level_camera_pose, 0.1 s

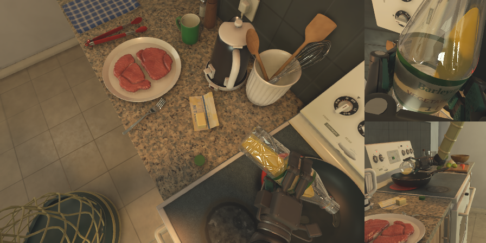R 250 508 88, 45 18 87, -19 98 -10, 75. Camera 664, -3 92 39, 100 3 0
R562627272545518587481598490075

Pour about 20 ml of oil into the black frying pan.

R562627272545518587481598490069
